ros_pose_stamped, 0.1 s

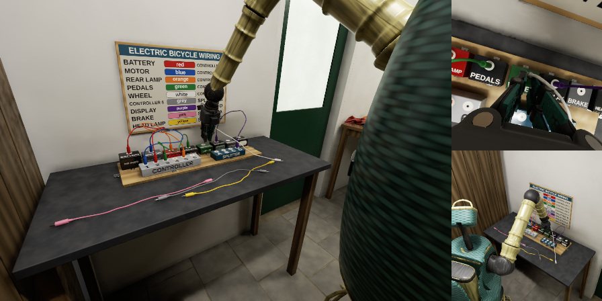R 832 -340 100, 30 -12 -95, -38 -92 -1, 12. Base. Camera 194 378 408, 54 -75 -37, -80 -59 3
pose: {position: {x: 0.8318, y: -0.3396, z: 0.0997}, orientation: {x: 0.968, y: -0.192, z: 0.160, w: 0.028}}
gripper: {position: 0.0115}
base: {forward: 0.0000, left: 0.0000, turn_left: 0.000}

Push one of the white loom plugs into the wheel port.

pose: {position: {x: 0.8319, y: -0.3378, z: 0.0988}, orientation: {x: 0.968, y: -0.189, z: 0.162, w: 0.029}}
gripper: {position: 0.0000}
